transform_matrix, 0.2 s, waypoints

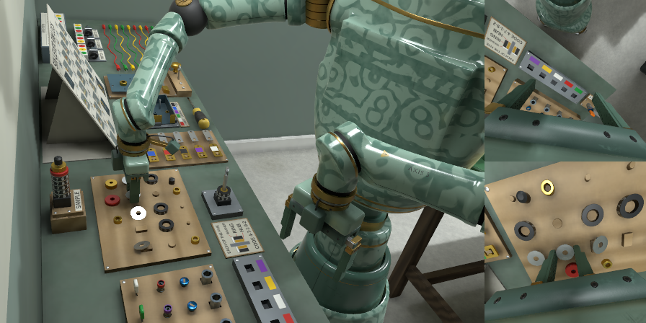R 481 -344 17, 0 -1 -100, 40 92 -1, 32. L 407 91 145, 0 0 -100, 1 100 0, 110. Base. Camera 935 341 688, -64 -53 -56, -71 69 15
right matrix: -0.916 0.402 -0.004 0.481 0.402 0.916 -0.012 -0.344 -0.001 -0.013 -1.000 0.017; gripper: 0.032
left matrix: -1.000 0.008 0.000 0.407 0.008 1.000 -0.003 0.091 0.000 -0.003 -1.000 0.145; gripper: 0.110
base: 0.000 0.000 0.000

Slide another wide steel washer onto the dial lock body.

right matrix: -0.916 0.402 -0.004 0.481 0.402 0.916 -0.012 -0.344 -0.001 -0.012 -1.000 0.025; gripper: 0.000
